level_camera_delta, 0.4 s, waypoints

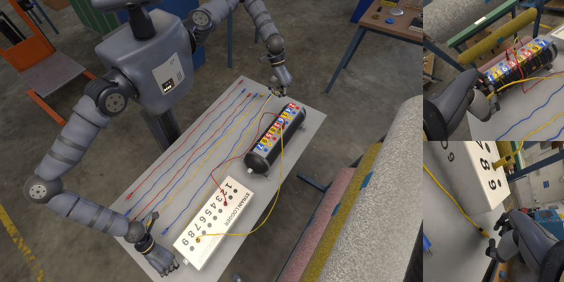R -253 953 13, -14 91 -40, 94 -1 -35, 11, tips 17 28 106, 17 66 108, 6 43 74, -9 40 66, -22 39 60. L 244 764 712, -22 97 -10, -69 -8 72, 1, tips 18 -35 106, 19 -57 108, 6 -45 63, -10 -43 56, -22 -42 51. Base. Camera 978, -6 85 52, 100 8 0

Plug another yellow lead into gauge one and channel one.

R501504501501500500501t500499500i500499500m500500500r500500500l501500500 L500500500500500500499t500495498i501506497m500500500r500500500l501501501 B500500500
